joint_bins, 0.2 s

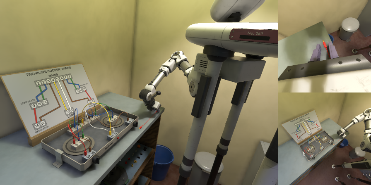R joints 28 107 -124 136 77 -100 -1, 563 -5 18, 22 -68 -70, -95 -30 0, 26. Torso joints 673. Base. Camera -227 710 539, 77 -53 -35, -54 -84 9

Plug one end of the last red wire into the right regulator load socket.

130 127 127 127 127 130 126 61 128 128 128 128
